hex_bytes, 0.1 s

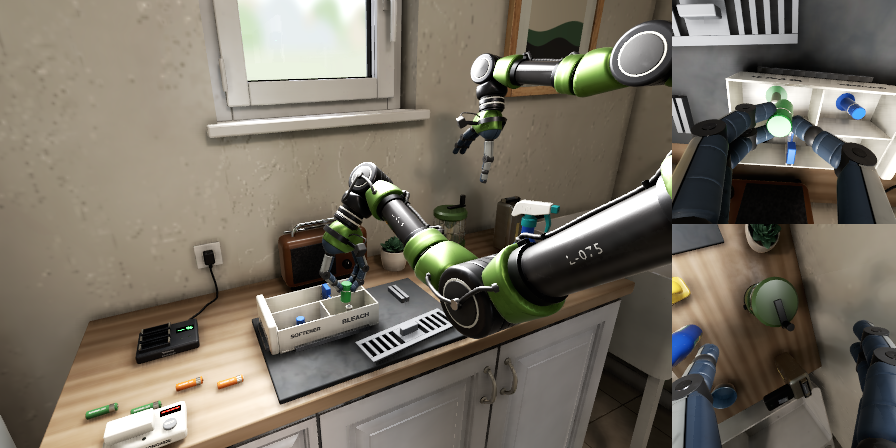R 368 201 994, -17 92 34, -16 -37 92, 126, tips 0 -75 146, 12 74 147, -12 74 147. L 1 411 714, 0 100 -1, -92 0 -38, 11, tips 0 13 143, 12 -16 146, -12 -15 146. Camera 533, -2 35 94, 100 5 0

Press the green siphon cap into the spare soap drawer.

800800800800800800000800800800800800800800800800800800800800800800FFF80080D8118008167F1800800800
